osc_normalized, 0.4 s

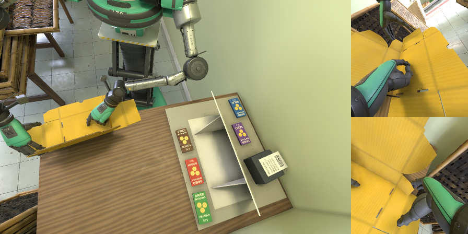R 563 -257 908, -23 6 -97, 87 46 -18, 96, tips 15 -12 123, 20 107 123, 4 107 126, -13 107 121, -28 105 102. L 429 -68 843, 8 -9 -99, -72 68 -12, 0, tips 33 -78 95, 29 -109 122, 5 -40 64, -10 -37 59, -22 -37 54. Base. Camera 711 230 1606, -42 7 -91, -9 99 12

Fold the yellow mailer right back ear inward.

[-0.290, 0.142, -0.045, 0.112, -0.201, 0.036, -1.00, 0.000, 0.000, 0.000, 0.007, -0.002, 0.002, 0.000, 0.000, 0.000, 0.000, 0.000, 0.000, 0.000, 0.000, 0.000, 0.000, 0.000, 0.000, 0.000, 0.000, 0.000, 1.00, 0.000, 0.000, 0.000, -0.004, -0.013, -0.004, 0.000, 0.000, 0.000, 0.000, 0.000, 0.000, 0.000, 0.000, 0.000, 0.000, 0.000, 0.000]
